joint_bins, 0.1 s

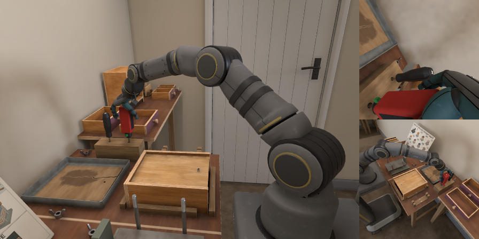R joints 42 47 9 58 -4 34 -37, 571 -390 184, -4 -37 -93, 99 -11 0, 77, tips 13 -6 104, 18 84 105, 4 84 105. Torso joints 529. Base. Camera 228 387 479, 15 -92 -36, -99 -15 -4

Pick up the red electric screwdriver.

128 128 128 128 128 128 128 213 128 130 128 128 126 128 128 126 128 128 128 128 128
